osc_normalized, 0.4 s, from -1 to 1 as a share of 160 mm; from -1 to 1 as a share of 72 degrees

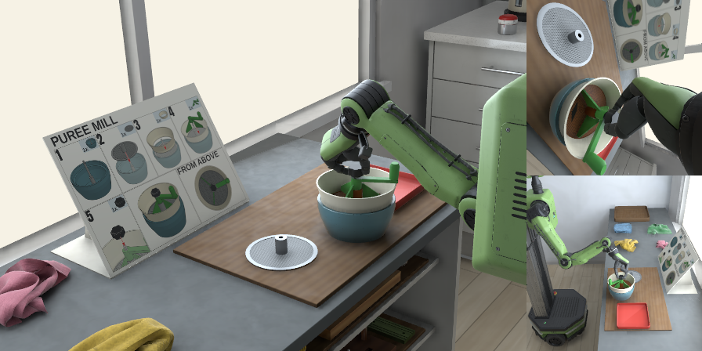R 585 -411 147, -6 -65 -76, 95 18 -24, 15, tips 17 26 124, 15 67 125, 7 45 62, -10 44 56. Base. Camera -189 808 764, 59 -70 -40, -78 -62 -5

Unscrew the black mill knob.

[-0.002, 0.000, 0.018, 0.026, 0.005, -0.039, 0.60, 0.009, -0.131, 0.033, -0.016, 0.121, 0.031, 0.000, 0.000, 0.000, 0.000, 0.000, 0.000, 0.000, 0.000, 0.000]
